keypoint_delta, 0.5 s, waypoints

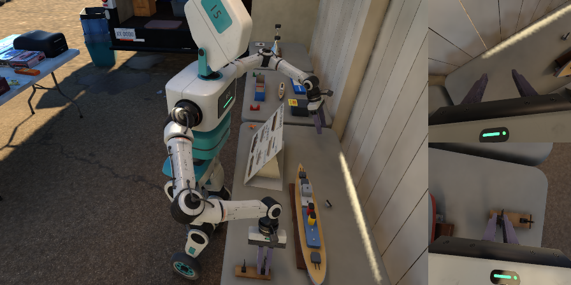R 178 988 516, -5 93 -36, -99 0 13, 16. L 578 836 1218, 35 91 -22, -53 0 -85, 71. Base. Camera 1016, 0 61 79, 100 0 0

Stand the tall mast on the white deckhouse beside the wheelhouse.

R508369524526501513537501491 L500500500 B500500500
